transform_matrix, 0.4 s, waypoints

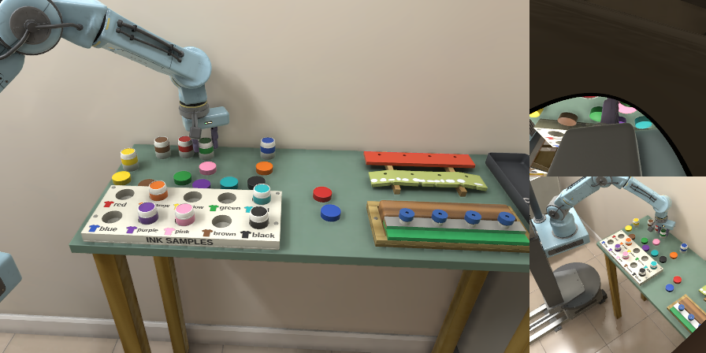R 530 -380 34, 1 0 -100, 58 -81 1, 35. Base. Camera -274 -748 535, 80 20 -56, 24 -97 0
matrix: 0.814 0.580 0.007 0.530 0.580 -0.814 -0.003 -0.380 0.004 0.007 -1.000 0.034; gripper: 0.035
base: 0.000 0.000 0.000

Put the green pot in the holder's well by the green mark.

matrix: 0.839 0.544 0.007 0.513 0.544 -0.839 -0.003 -0.392 0.004 0.006 -1.000 0.062; gripper: 0.032
